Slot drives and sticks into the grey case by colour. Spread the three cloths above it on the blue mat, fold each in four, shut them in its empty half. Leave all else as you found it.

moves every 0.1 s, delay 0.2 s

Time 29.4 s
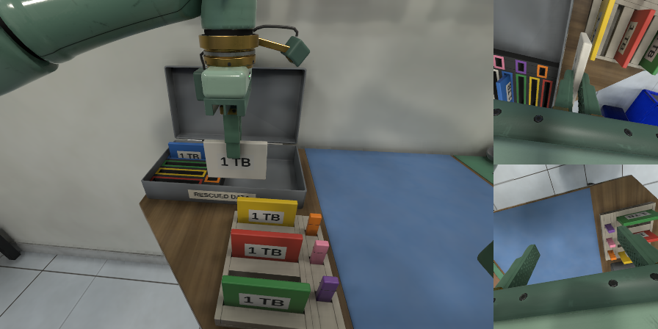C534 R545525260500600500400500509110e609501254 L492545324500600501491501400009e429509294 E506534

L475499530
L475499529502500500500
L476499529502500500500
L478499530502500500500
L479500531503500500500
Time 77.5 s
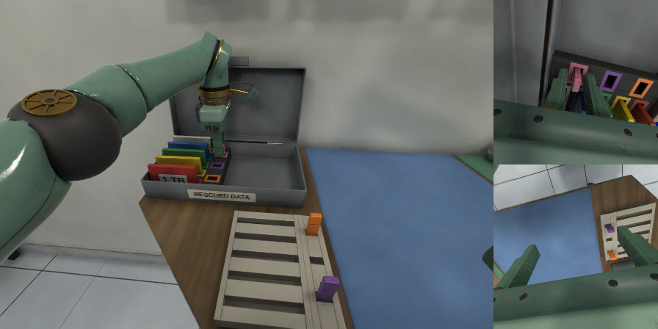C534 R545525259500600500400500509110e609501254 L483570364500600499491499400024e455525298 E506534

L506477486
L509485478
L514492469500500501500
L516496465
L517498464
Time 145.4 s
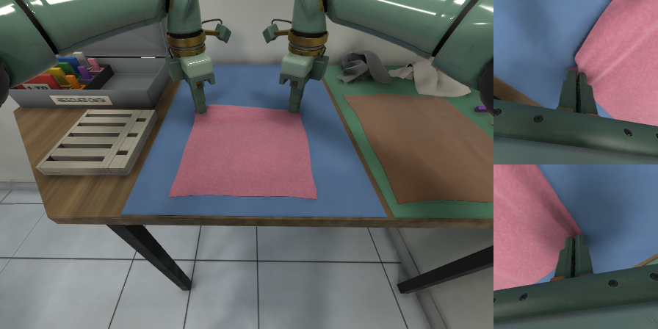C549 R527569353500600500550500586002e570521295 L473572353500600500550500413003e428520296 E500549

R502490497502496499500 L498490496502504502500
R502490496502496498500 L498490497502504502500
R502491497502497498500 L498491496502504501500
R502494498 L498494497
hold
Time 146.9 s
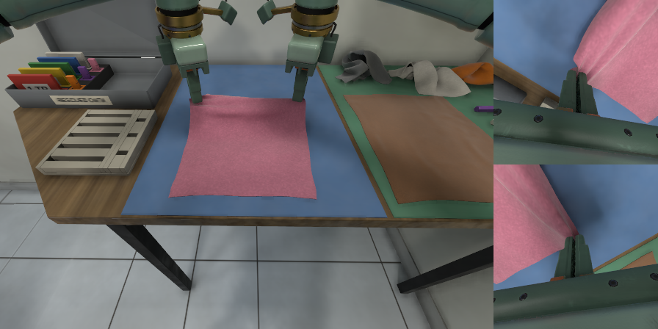C549 R527558346504599511533489594002e578513292 L473560347496599511532512406002e421512292 E500549

R500487481504491499500 L499487481504510502500
R500488480504491499500 L499487480504510501500
R499488480505491499500 L499489479504509501500
R499489480504491500500 L499490480505509501500
R500491480504490500500 L500491480504510501500
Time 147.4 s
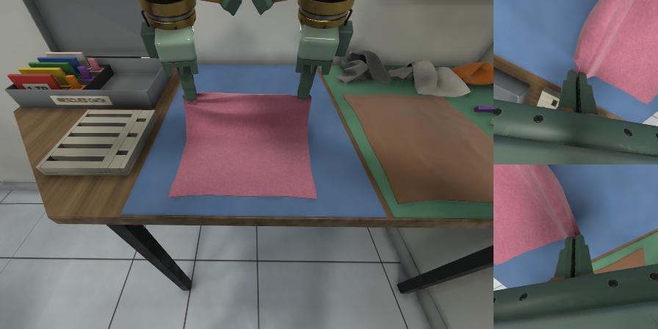C549 R526551336503598520516480597002e586509288 L473553337497598520515520403002e413507287 E500549

R500494480504490499500 L500494479504510501500
R499496480504491499500 L499497480504509500500
R499500480504491500500 L499501481504509500500
R500504480505490501500 L499504480504509500500
R500507481505491501500 L499508480504509500500
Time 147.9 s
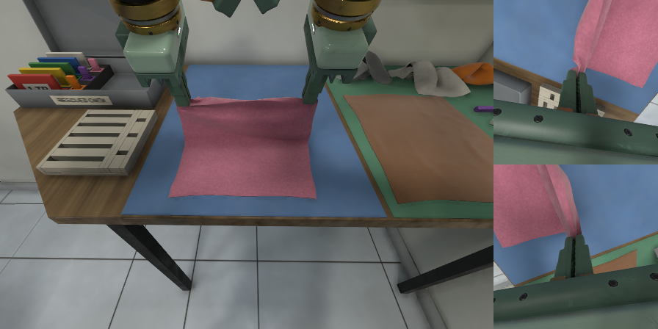C549 R526547326499596529498471596002e593508284 L473550326500596529497529404002e405506283 E500549

R500510481504491500500 L499510481505510499500
R499512481504490500500 L499512482505510499500
R500513481504491501500 L499513482504509500500
R500514482504491501500 L499514482504509500500
R500513483504491501500 L499514483504509499500
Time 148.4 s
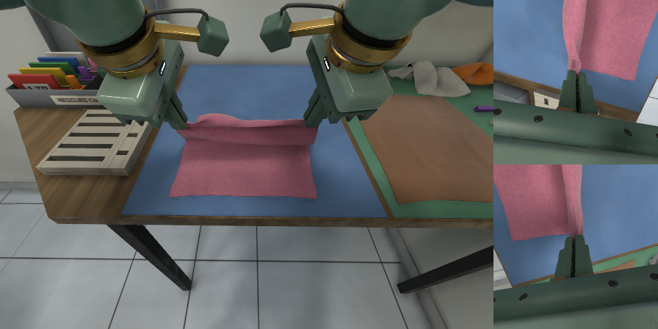C549 R525553315492592538481462590002e601512281 L473555316508592538481538410002e398510281 E500549

R500513483504491501500 L499514484504508499500
R500514483503492501500 L500514484503508499500
R500515485503493501500 L500515485503508499500
R500516485503493501500 L499516485503507499500
R500515486502493501500 L499515487502506499500
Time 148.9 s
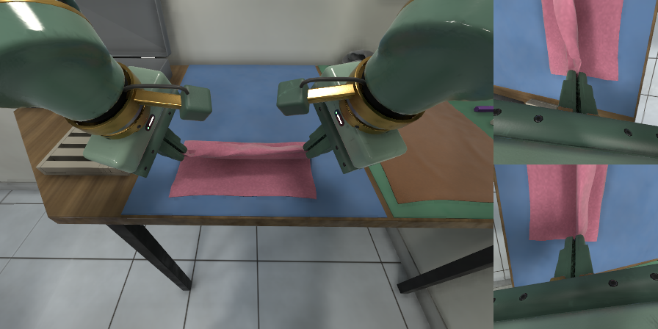C549 R525561306484589543468454583002e607518279 L473563307516589543467545417002e391516278 E500549

R500513488502494501500 L500514489502506499500
R500511491502495501500 L499511491502505500500
R500508494501497501500 L499508493501503500500
R500504496 L500504496500502500500
R500501498500499500500 L500501499500501500500
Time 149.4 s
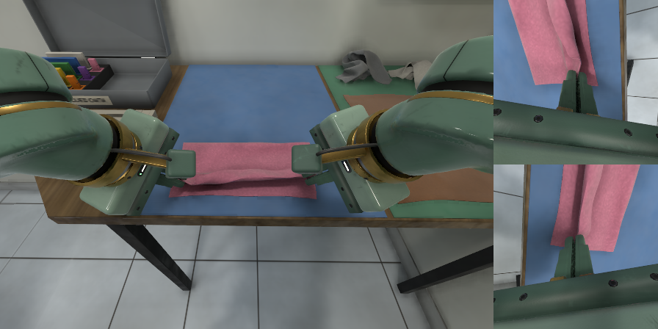C549 R525568300477587545460450577002e610523278 L472571300522587544459550423002e388521277 E500549

hold
hold
L500500499
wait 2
R500499500500500500516 L500499499500500500515
hold
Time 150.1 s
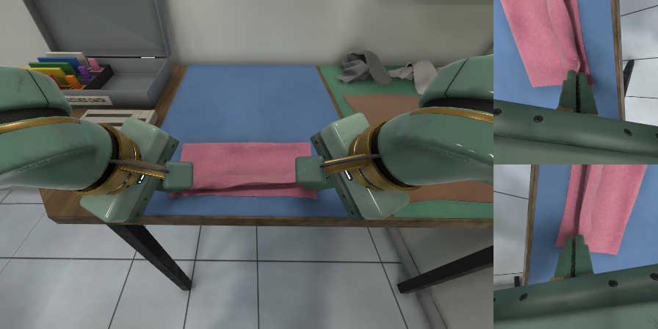C549 R525569300476587544459450576002e610523278 L472572300523587544458550424002e388521277 E500549

hold
hold
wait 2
R500499500498503499503 L501498501498500501504
R501498501495505497509 L502497501495500502510
R501497501492507496500 L502497501492500503500
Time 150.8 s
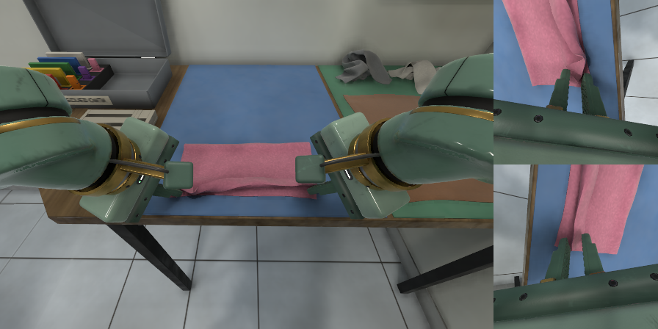C549 R525569300477587544460450577019e610523278 L472572300523587544458549424017e388521277 E500549

R501496501490509496505 L503496501491500504505
R501497502490510496500 L503497501490499505500
R501499502490510496503 L503499500490499505503
R501500502489510497500 L502500501490499505500
R502500501489510498504 L501500501490499505504
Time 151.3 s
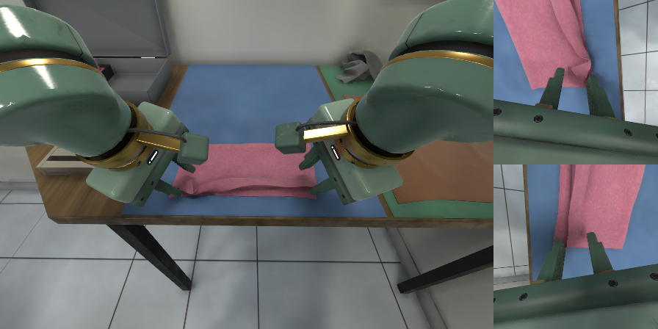C549 R526568301489594531470467589035e603519282 L474570301515594529456533416035e394518281 E500549

R502501501489510498500 L502500500490499505500
R501501501489510498503 L502500500490499505503
R501501501489510498500 L501501501490499505500
R502502501490510498500 L501501500491499505500
R502501500492507498500 L501501500493499504500
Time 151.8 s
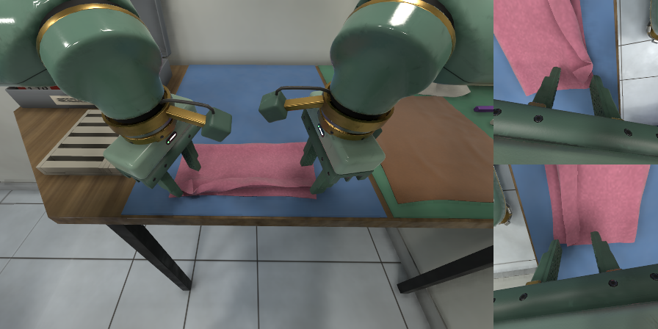C549 R527568302498599511487489599042e599519285 L475571302505599510455511411042e401516285 E500549

R501500500495505499500 L501500500495499502500
L500500499
hold
hold
R500500499500500500500
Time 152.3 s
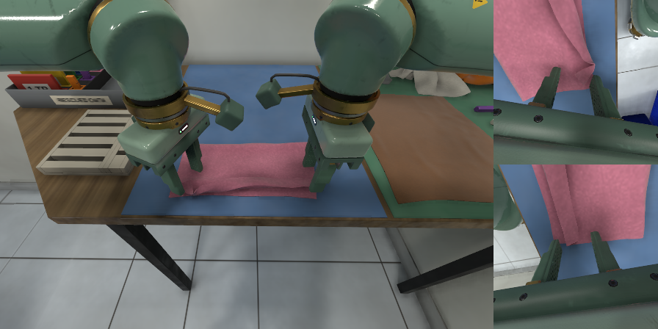C549 R527569303500600500497500600042e597520286 L475572302500600500456500410042e404515286 E500549

hold
R500499498 L500499498
R500499497500501500500 L500500497
R499499497 L500500496
R499500497 L500500496
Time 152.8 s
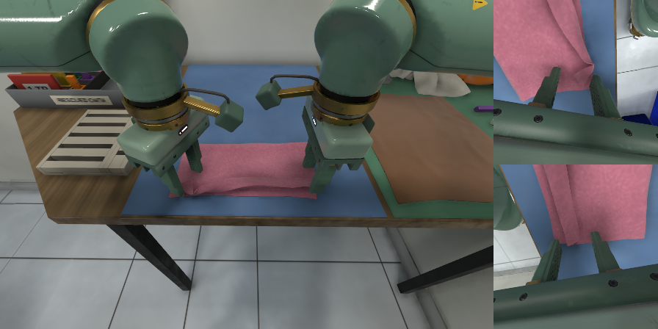C549 R527569302500600500498500600042e597520286 L475572301501600500456501410042e404515286 E500549

R499500496500501500500 L499500496
R500499496 L499500496
R500499497500501500500 L500500497
R499500497 L500499497
R499501497 L500500498
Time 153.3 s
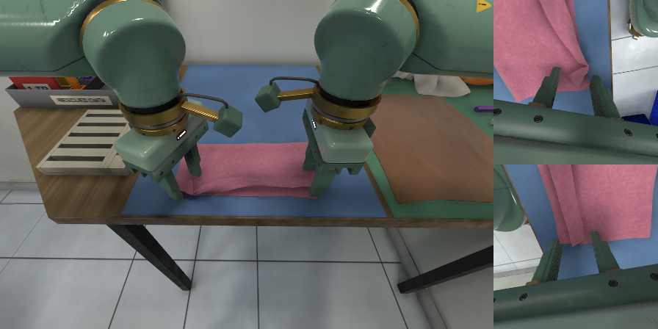C549 R527569300500600500500500600042e597520286 L475572300501600500456501410042e403516286 E500549

R500502499
R501503500 L500501499
R500503499
R500502499 L500500499
R500502499 L500500499
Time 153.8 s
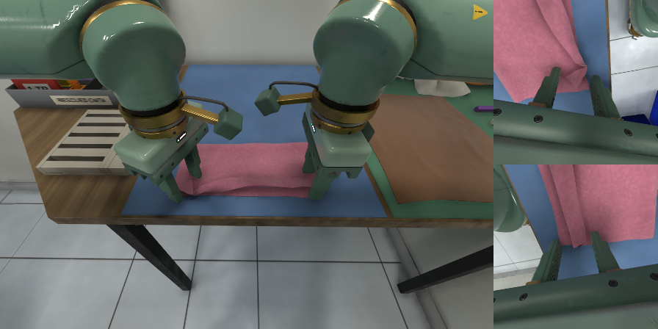C549 R527571300500600500500500600042e597521286 L475573299501600500456501410042e403516286 E500549

R500502499 L500501499
R500503499
R500503499 L500500500
R500502500 L500500500
hold
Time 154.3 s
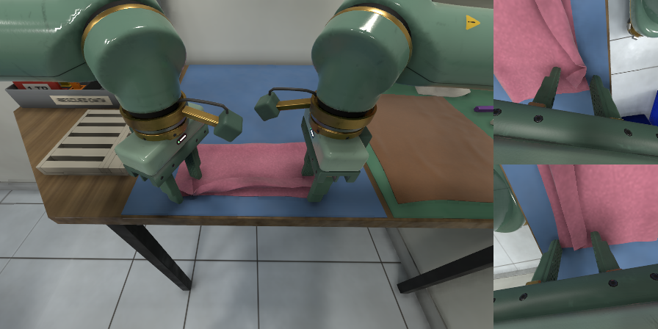C549 R527572300500600500500500600042e597522286 L475573299501600500456501410042e403516286 E500549

R500499499500500500503
R500499499500500500503
hold
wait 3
R500499499500500500496 L500499498
R500499499500500500490 L499499496500500501495
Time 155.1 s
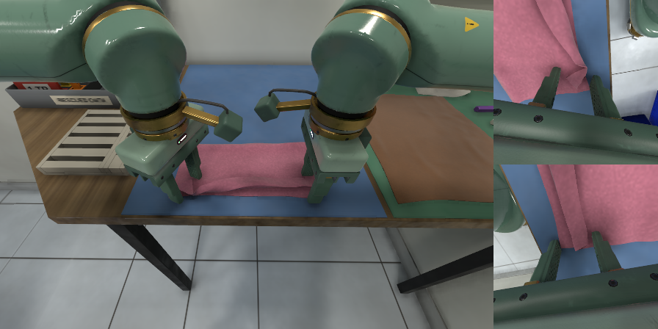C549 R527572300500600500500500600045e597522286 L475573299501600500456501410042e403516286 E500549

R500499498500500500496 L499499496
R500499497 L499499497500500500496
R500498497500500500497 L499498498
R500498498500500500493 L499498498500500500496
R500498498 L500497498
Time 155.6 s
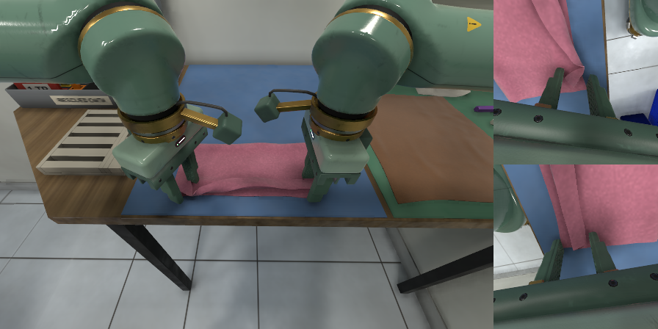C549 R527572299500600500500500600034e598522286 L474573298500600500456500410033e403516286 E500549

R500497498500500500496 L500497498500500500496
R500496498 L499497499
R500497498500500500496 L499497499500500500496
R500497498 L500497498
R500496499500500500496 L500497498500500500496
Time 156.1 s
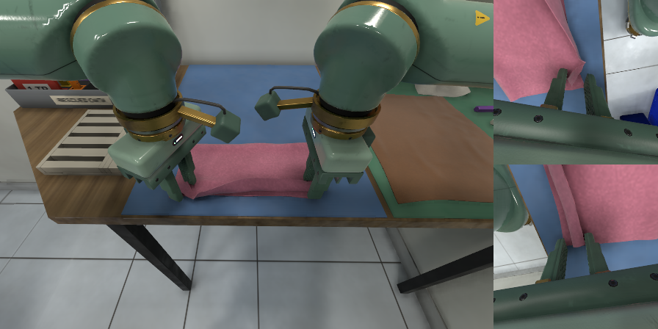C549 R527571298500600500500500600022e598521286 L474572298500600500456500410021e403515286 E500549

R500496499 L499497498
R500496499500500500496 L499497499500500500496
R500496499 L500497499
R500496499
hold
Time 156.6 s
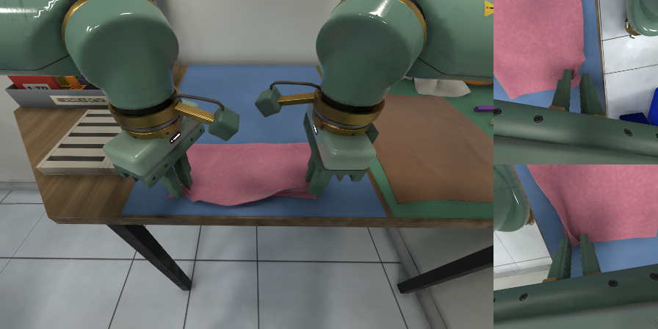C549 R527569298500600500500500600014e598520286 L474570297500600500456500410013e402515285 E500549

hold
R500499500
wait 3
R500500497 L499499498500500500503
R501501494500500500504 L497500496500500500504
R501502492 L496501493
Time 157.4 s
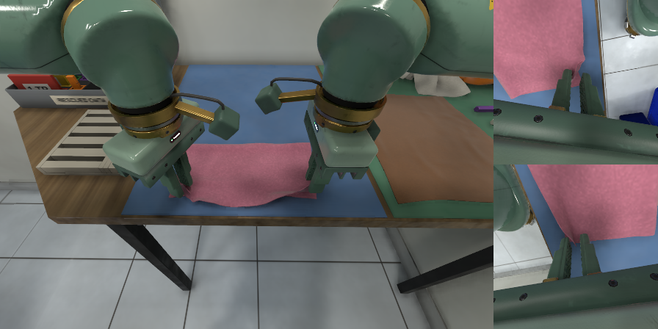C549 R527568298500600500500500600014e598520286 L474570297500600500456500410014e402515285 E500549

R501502491 L495502492
R501501491 L494501492
R501501491 L494500492
R501501491 L494500492500500500503
R502500491500500500503 L494499492
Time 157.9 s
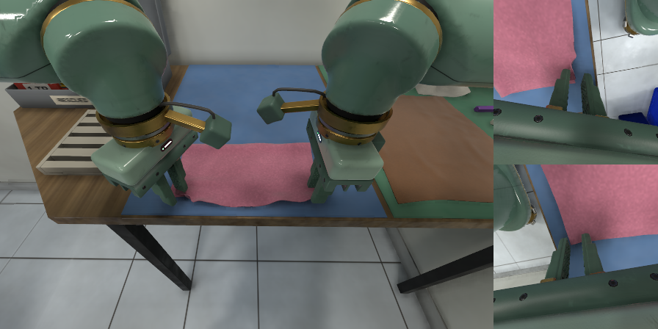C549 R527570294500600500500500600018e599521285 L471571293500600500456500410017e399515284 E500549

R502498491 L494497492
R501496491 L494495491
R500493493 L494494493
R501492495 L495493495
R502492497 L496492497
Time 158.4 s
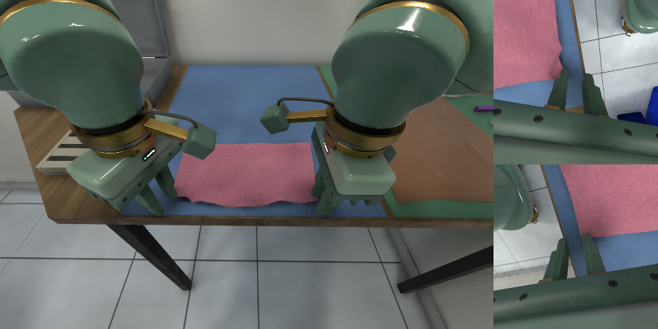C549 R528569289500600500500500600021e600520285 L468570289500600500456500410020e395515281 E500549

R502492499500500500503 L496492499500500500503
R502492500 L496492500
R503492500499500500505 L497492500500500500504
R504491500 L497492500
R504491500 L497492500
